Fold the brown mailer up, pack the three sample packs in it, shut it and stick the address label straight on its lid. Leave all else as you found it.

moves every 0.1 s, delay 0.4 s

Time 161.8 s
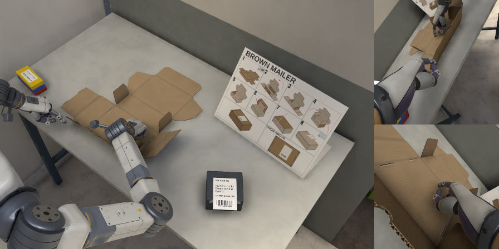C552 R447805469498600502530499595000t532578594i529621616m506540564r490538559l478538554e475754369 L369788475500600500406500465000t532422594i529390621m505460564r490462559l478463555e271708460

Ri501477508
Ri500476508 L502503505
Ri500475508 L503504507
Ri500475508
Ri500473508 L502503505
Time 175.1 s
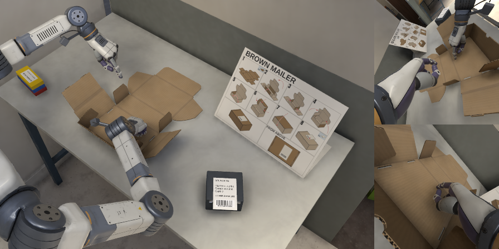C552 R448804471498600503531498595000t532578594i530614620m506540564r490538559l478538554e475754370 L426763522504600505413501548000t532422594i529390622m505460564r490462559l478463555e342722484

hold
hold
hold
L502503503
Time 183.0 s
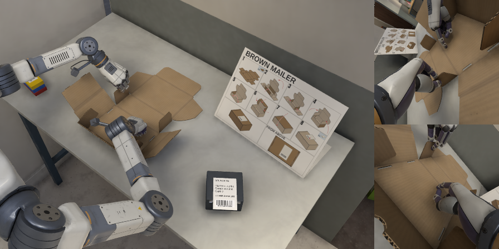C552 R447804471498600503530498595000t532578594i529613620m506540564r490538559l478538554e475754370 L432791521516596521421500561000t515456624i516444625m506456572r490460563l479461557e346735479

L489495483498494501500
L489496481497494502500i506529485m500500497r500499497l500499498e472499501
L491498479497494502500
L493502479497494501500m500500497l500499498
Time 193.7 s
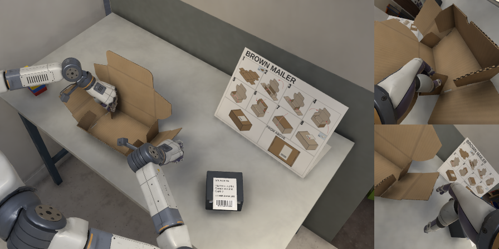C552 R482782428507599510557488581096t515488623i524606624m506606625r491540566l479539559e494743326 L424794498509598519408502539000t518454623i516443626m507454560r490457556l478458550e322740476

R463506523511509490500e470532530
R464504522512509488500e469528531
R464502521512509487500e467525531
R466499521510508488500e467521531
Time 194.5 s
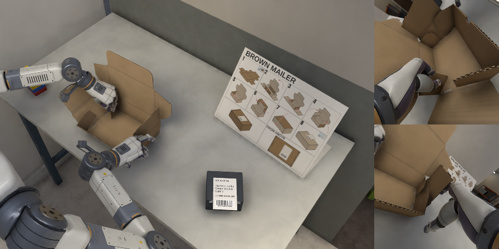C552 R456786443535588533565452559096t515488623i524606624m506606625r491540566l479539559e475764345 L424794498509598519408501539000t518454623i516443626m507454560r490457556l478458550e322741476

R499496530495493504500
R496499529495490504500
R492502527493488506500e505489515
R489505525491486508500i504499500e505489515
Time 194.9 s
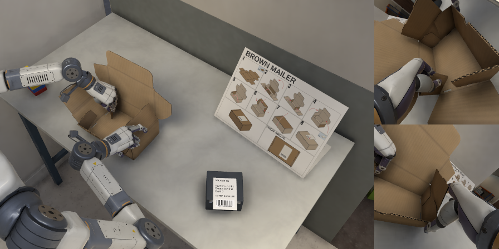C552 R451782453534588533565453560096t515487623i522606624m506606625r491540566l479539559e468766357 L424794498509598519408501539000t518454623i516443626m507454560r490457556l478458550e322741476

R490508522489487509500t501502500e504490514
R494510517487489510500t501502501e504490514
R499511512485492510500i502498501
R504512508484494510500t501503501
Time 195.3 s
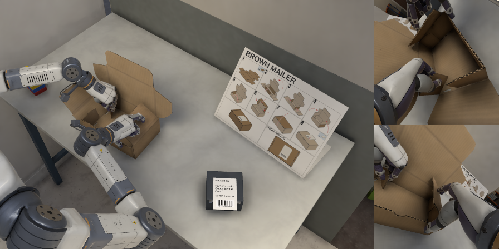C552 R448782462525592530559461571096t515487622i522607624m506606625r491540566l479539559e469763362 L424794499509598519408501539000t518455623i516443626m507454560r490457556l478458550e322741476

R508515503488495507500i499500501m500499501
R511519498493495504500
R510518492498492502500t500502500
R509514487500488500500i499501500
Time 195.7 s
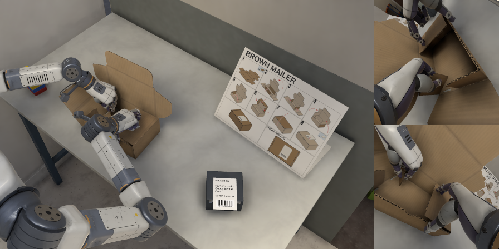C552 R445785466507599512551486585096t515487623i526605624m506607625r491540566l479539559e471758369 L424794499509598519408501539000t518455623i516443626m507454560r490457556l478458550e322741476

R508510484500483500500
R507507484499481500500t499499500m499496501
R507505488498481500500t499498500m498495501
R508504491497481500500m498494501
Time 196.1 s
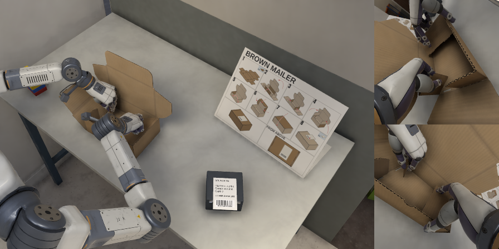C552 R448790462503600508541491591096t516490623i524604625m507610625r491540566l479539559e475758363 L424794499509598519408501539000t518455623i516443626m507454560r490457556l478458550e322741476

R509503494497481501500t500499500m498493501
R509503494497480501500e519481491
R509502496496481500500m499493501
R509503498496481500500
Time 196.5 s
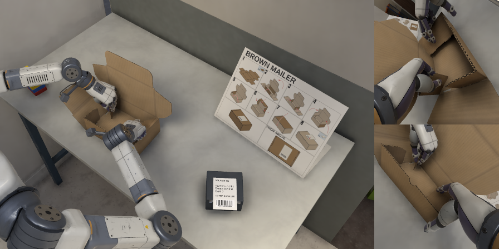C552 R449791457502600508518492598096t515489623i524606624m507610625r491540566l479539559e481755356 L424794499509598519408501539000t518455623i516443626m507454560r490457556l478458550e322741476

R509503502495481500500
R509503504495481499500m499494502
R510503506495481499500
R509503507495480499500
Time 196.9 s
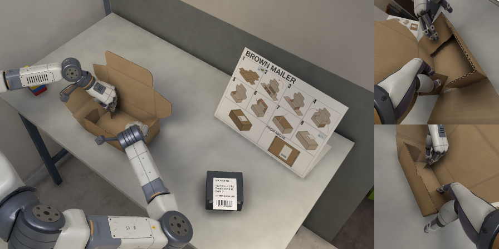C552 R452791454500600504487496599096t515488623i524606624m506607625r491540566l479539559e489747353 L424794499509598519408501539000t518455623i516443626m507454560r490457556l478458550e322741476

R509503508495480499500
R508503510495481498500m500498500
R507503511495481497500
R507502513495481497500m501500500
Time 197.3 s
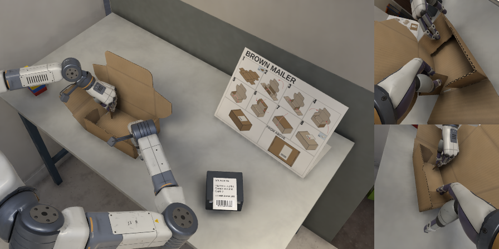C552 R455791454501600499463501593096t515488623i524606624m505604626r491540566l479539559e492742355 L424794499509598519408501539000t518455623i516443626m507454560r490457556l478458550e322741476

R507502513495481497500m500501500
R507502514496482497500m500502500
R506503512496485497500
R504503510497488497500m500501500
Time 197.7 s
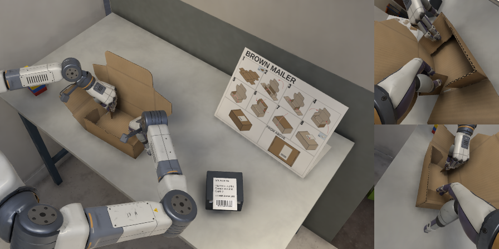C552 R458791457505600495439508579096t515488623i524606624m506603626r491540566l479539559e491738362 L424794499509598519408501539000t518455623i516443626m507454560r490457556l478458550e322741476

R503502507498493498500m500501500
hold
R502503503
hold
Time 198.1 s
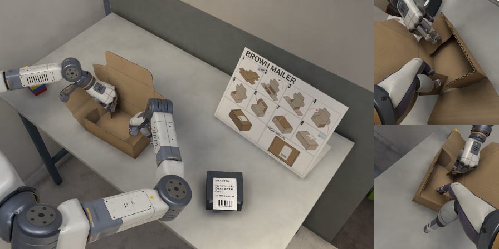C552 R460790461512599491421514560096t515488623i524606624m506605626r491540566l479539559e487735374 L424794499509598519408501539000t518455623i516443626m507454560r490457556l478458550e322741476

hold
hold
hold
Rm500500499
hold
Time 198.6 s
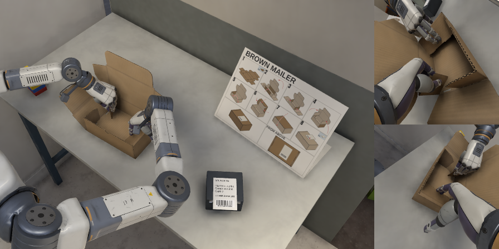C552 R460790461512599491420515558096t515488623i524606624m506606625r491540566l479539559e487734375 L424794499509598519408501539000t518455623i516443626m507454560r490457556l478458550e322741476

hold
hold
Rm500499501
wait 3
Rt502512502i498499500m497501500
Rt502513502i498495502m497490501
Rt502513501m498486501
Rt502508500i499492502m499487501
Ri499497501
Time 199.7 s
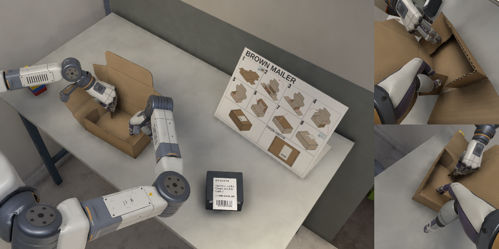C552 R460790461512599491420515558096t516490624i523606624m506607625r491540566l479539559e487734374 L424794499509598519408501539000t518455623i516443626m507454560r490457556l478458550e322741476

Ri500499500
Rt500501500
Ri500501500
Ri500499500
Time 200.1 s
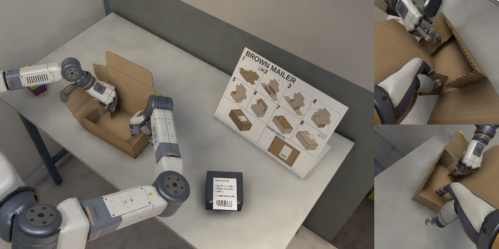C552 R460790461512599491420515558080t518504625i522599626m504598626r491540566l479539559e487734375 L424794499509598519408501539000t518455623i516443626m507454560r490457556l478458550e322741476

hold
Ri500500499
Ri500498500
Ri500499500m500493500
Ri500494501m500487500
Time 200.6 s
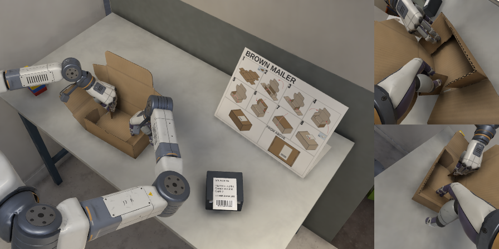C552 R460790461512599491420515558078t518505625i521599626m504598626r491540566l479539559e487734375 L424794499509598519408501539000t518455623i516443626m507454560r490457556l478458550e322741476

hold
hold
Ri500497500
hold
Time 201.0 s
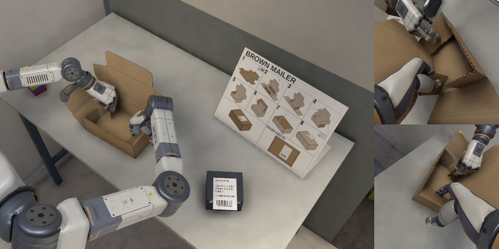C552 R460790461512599491420515558077t518505625i521598626m504597626r491540566l479539559e487734375 L424794499509598519408501539000t518455623i516443626m507454560r490457556l478458550e322741476

Ri500497500
Ri500497500
hold
hold
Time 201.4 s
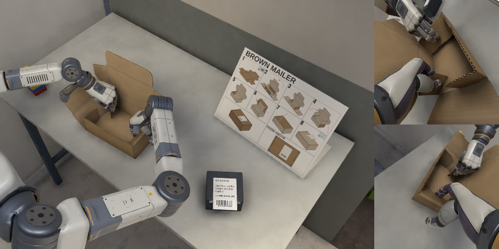C552 R460790461513599491420515558071t518505625i521591626m504590626r491540566l479539559e487734375 L424794499509598519408501539000t518455623i516443626m507454560r490457556l478458550e322741476

R501507505498499497500t497504500i502505499m503501499
R501510506496498495500
R500513507494497493500i502505499
R500514508494497492500t499503500
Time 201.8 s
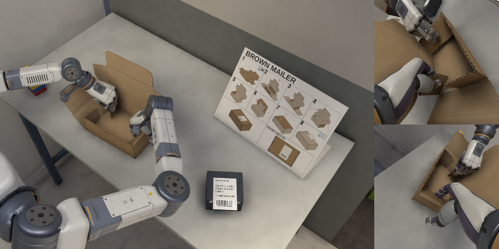C552 R460790461513599491420515558070t518505625i521590626m504590626r491540566l479539559e487734375 L424794499509598519408501539000t518455623i516443626m507454560r490457556l478458550e322741476

R499515508494497492500t500503500
R500516507494497493500
R501514506495497494500t500503499
R502511505496497495500
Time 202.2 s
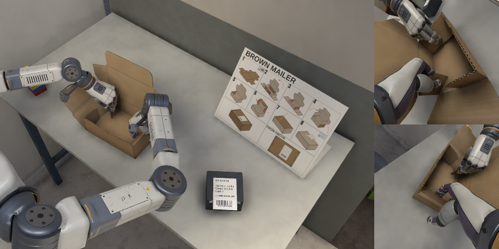C552 R460793462520597487420524555070t515509625i523595625m507592625r491540564l479539559e485734378 L424794499509598519408501539000t518455623i516443626m507454560r490457556l478458550e322741476

R502508504497499497500t500503500
Rt500504500
hold
hold
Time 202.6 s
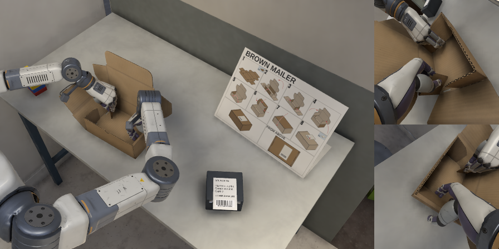C552 R459797464530594482420535549066t515512624i524595625m507591625r491541565l479539559e480733385 L424794499509598519408501539000t518455623i516443626m507454560r490457556l478458550e322741476

Rt499502500
Rt499502500
hold
Rt500502500
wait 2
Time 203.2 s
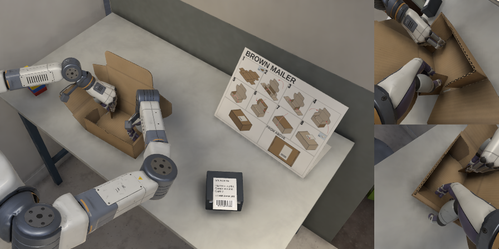C552 R460797464532593481421537548060t515518624i524595625m507591625r491541565l479539559e479732386 L424794499509598519408501539000t518455623i516443626m507454560r490457556l478458550e322741476

Ri500497500m499497500
Rt500504499i500495500m499496500r500500499l500500499
Rr500500498l500500498
Rt500504500i500496501m500496500
Rt500503500i500497501m500495500
Rt500503500i500496500l501501499
Rr499500499
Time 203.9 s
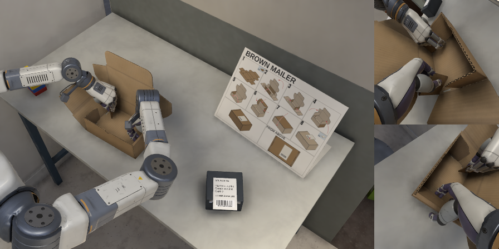C552 R460797464532593481421537548055t515521624i524592625m506590625r491541565l479539559e479732386 L424794499509598519408501539000t518455623i516443626m507454560r490457556l478458550e322741476

Rm500496500
Rt500503500i500497500m500496500
Rm500496500
Rt500503500m500496500
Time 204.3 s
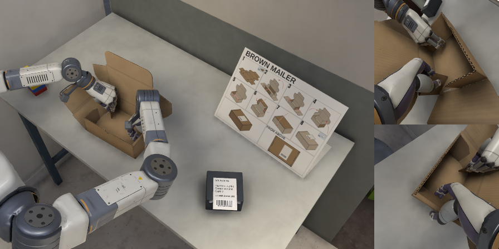C552 R460797464532593481421537548048t515525623i524588625m506587625r490541563l479540557e479732386 L424794499509598519408501539000t518455623i516443626m507454560r490457556l478458550e322741476

Rt500505499i500497500m500495499
Rt501506499i500496500m500495499r500500499l500500499
Rt501507499i500495500m500494499
Rt500507499i499495500m500494500
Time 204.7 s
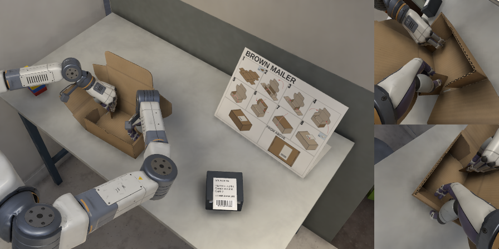C552 R460798464532593481421537548045t515526624i524587625m506585625r490541563l479540557e479732386 L424794499509598519408501539000t518455623i516443626m507454560r490457556l478458550e322741476

Rt500507499i499495500m500494500r500501499l500500499
Rt500509498i499494500m500493499
Rt500510497m500492498r500501498l501500499
Rt500511497i500494499m500491498l501500499
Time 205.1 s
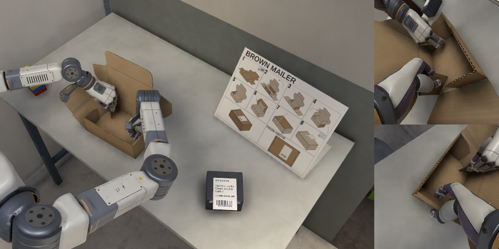C552 R460798464532593481421537548037t516530623i524583625m506581625r490541562l478540556e479732386 L424794499509598519408501539000t518455623i516443626m507454560r490457556l478458550e322741476

Rt501512497i500493499m500490498
Rt501512497r500500499l500501499
Rt501514496m500489497
hold
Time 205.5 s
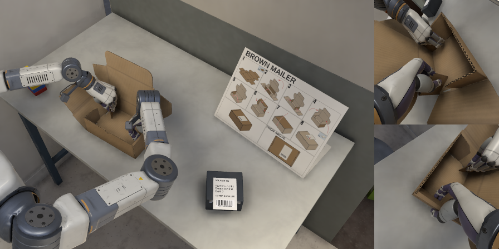C552 R460798464532593481421537548034t515532623i523581625m506581625r490542561l479540555e479732386 L424794499509598519408501539000t518455623i516443626m507454560r490457556l478458550e322741476

Rt501515495i500492499m500488496r500500499l500500499
hold
Rt501518494i499491499m499486496r500500498
Rt501519493l501500499
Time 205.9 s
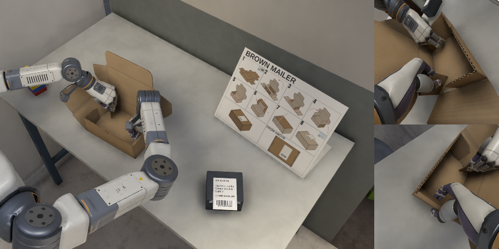C552 R460798464532593481421537549032t515533623i523579625m506580626r490542560l478541554e479732386 L424794499509598519408501539000t518455623i516443626m507454560r490457556l478458550e322741476

Rt501520493i499492499r500501499
Rt502521492r500501499
Rt502522491i500493499l500501499
Rt502524491i500491499m500488497
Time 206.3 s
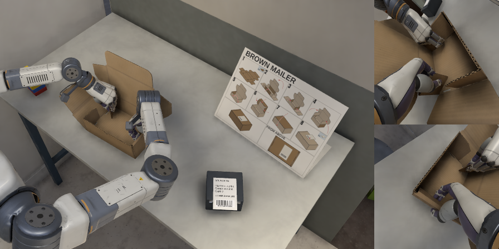C552 R460798464531593481421537549028t515533623i523576625m506576624r490542558l478541553e479733386 L424794499509598519408501539000t518455623i516443626m507454560r490457556l478458550e322741476

Rt502525490i499490499m500487497r500500499
Rl500500499
Rt502525490m500490497
Ri500495499
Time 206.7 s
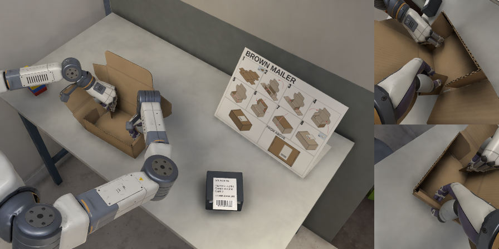C552 R460798464532593481421537548024t515535622i523574625m506574624r490543557l478542552e479732386 L424794499509598519408501539000t518455623i516444626m507454560r490457556l478458550e322741476

Rm500493498r500500499
hold
Rm500494498
R501503503
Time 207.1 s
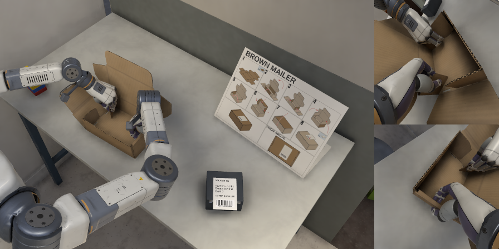C552 R461797464532593481421537548018t515537622i523570625m506569623r490543557l478542551e479732386 L424794499509598519408501539000t518455623i516444626m507454560r490457556l478458550e322741476

hold
R500503504t501523490
Rt501522490
hold
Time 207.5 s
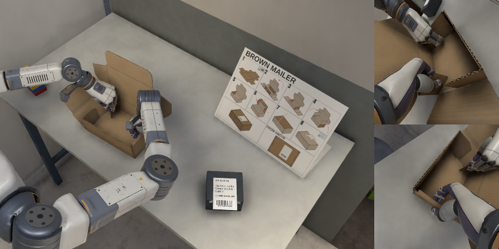C552 R461797463532593481421538548017t516538622i523570625m506569623r490544556l478542551e479732386 L424794499509598519408501539000t518455623i516444626m507454560r490457556l478458550e322741476

Rt500511495i500498499m500497499
Rt501500500i500499500m500499500r500500501
R499502505t500499500i500501500m500501500r500500501
R498501505t500501500m500501500r500501500
R498498505r500500499
R498493505i500497500m500497500
R499488504500500501500t500504499i500495500m500495500
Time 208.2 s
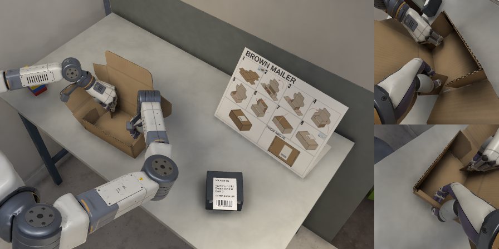C552 R461797464532593481421538548019t516536623i523570624m506568623r490544557l478542551e479732386 L424794499509598519408501539000t518455623i516444626m507454560r490457556l478458550e322741476

R500487504501500503500t500505499
R501488503503500506500t500506498
R502490502505500509500
R503493502507500512500t500507498
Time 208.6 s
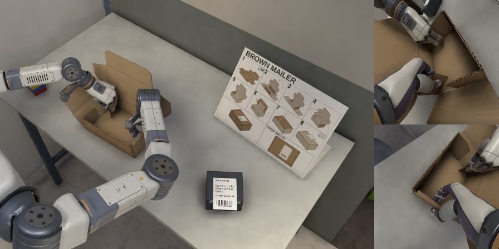C552 R460795464532593481421537548019t516534623i523569624m506568623r490544556l478542551e479732386 L424794499509598519408501539000t518455623i516444626m507454560r490457556l478458550e322741476

R504497502509500515500t500507498
R504500501510500517500t500507498
R504501500510500517500
R505503500509500516500t500507497
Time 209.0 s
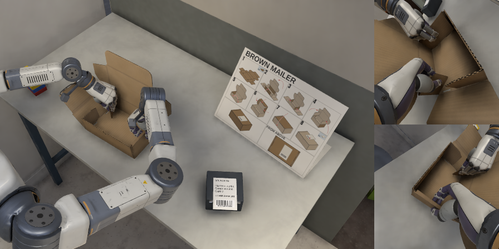C552 R460790464521597488417524551015t516535623i523565624m506564623r490544556l478542551e483732381 L424794499509598519408501539000t518455623i516444626m507454560r490457556l478458550e322741476

R505505501509500515500
R505508501508500515500
R504511502507500514500
R502514502505500510500t500504499
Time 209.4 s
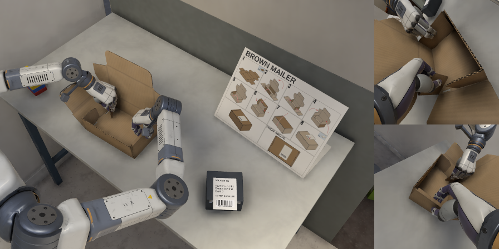C552 R461789463500600501415500552013t515537623i523565624m506564623r490544556l478542551e485737374 L424794499509598519408501539000t518455623i516444626m507454560r490457556l478458550e322741476

R501518502
R501519502500500501500t500503500i500498500
R501522502
R501525502m500498499r500500501
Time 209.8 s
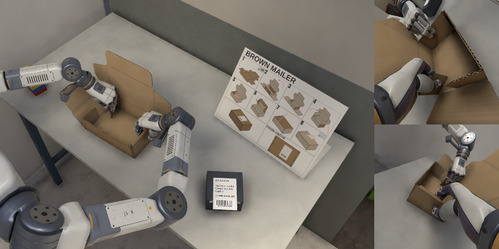C552 R462791463480597513417476551011t516540621i523566625m506565624r490544556l478542551e484744369 L424794499509598519408501539000t518455623i516444626m507454560r490457556l478458550e322741476

R501526502t500504499r500500501e496503504
R501527501
Ri499498499
hold
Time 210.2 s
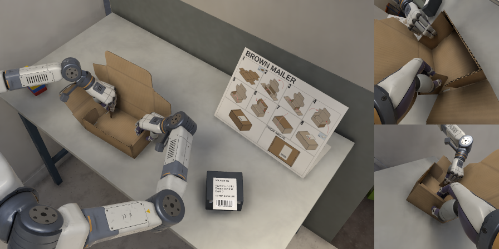C552 R462792464478596517418472549012t516538622i524566625m506565623r490544556l478542551e483746368 L423794499509598519408501539000t518455623i516444625m507454560r490457556l478458550e323741476

Rt499504499m500498500
hold
Rr500500502
R501527500
R501528500
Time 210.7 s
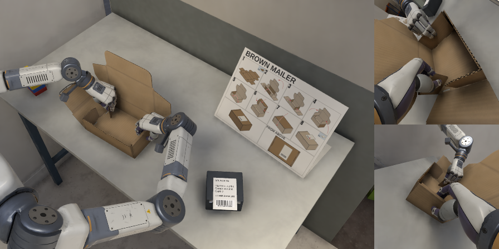C552 R462792464479596519418472549012t516538622i523565624m506565623r490544556l478542551e484746368 L423794499509598519408501538000t518455623i516444625m507454560r490457556l478458550e323741476

Rm499498499r500499502
Ri500498500
R500528500493499501500
Rt499504499
Ri500498499
hold
Rt501513498i498492499m499490497r500500501
Rt501516496i498490498m499489495
hold
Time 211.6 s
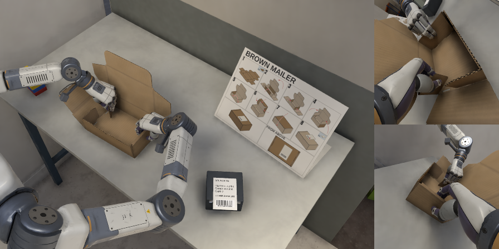C552 R462792464478596519418471549012t516538622i523565624m505565623r490544556l478542551e483746368 L423794499509598519408501538000t518455623i516444625m507454560r490457556l478458550e323741476

hold
hold
R501528499
hold
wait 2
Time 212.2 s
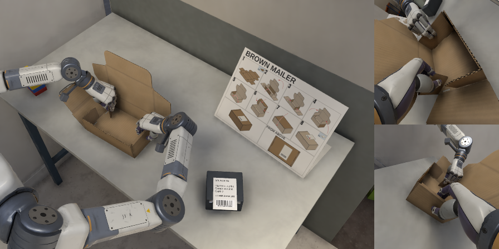C552 R462792464478596519417471549010t516539624i522564625m504564623r490544556l478542551e483746368 L423794499509598519408501538000t518455623i516444625m507454560r490457556l478458550e322741476

hold
R500523499
R500518499
R501513499
R501509499
R500506500
R501503500
R501503500
